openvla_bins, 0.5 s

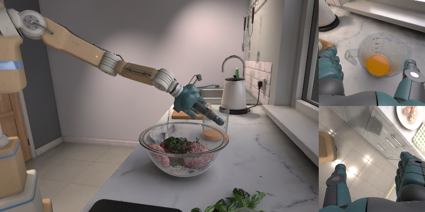R -666 146 128, 46 88 9, 34 -7 -94, 156, tips 0 -96 181, 43 93 184, 14 93 184, -14 93 184, -43 93 184. L 221 40 870, 78 56 29, 20 22 -95, 156, tips 0 111 171, 43 -107 175, 14 -107 175, -14 -107 175, -43 -107 175. Camera 351, -4 -97 -23

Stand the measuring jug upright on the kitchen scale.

128 128 128 128 128 128 255 128 128 128 128 128 128 128 128 128 128 128 128 128 128 128 128 130 127 128 128 128 255 128 125 129 128 130 130 128 130 130 128 130 130 128 130 130
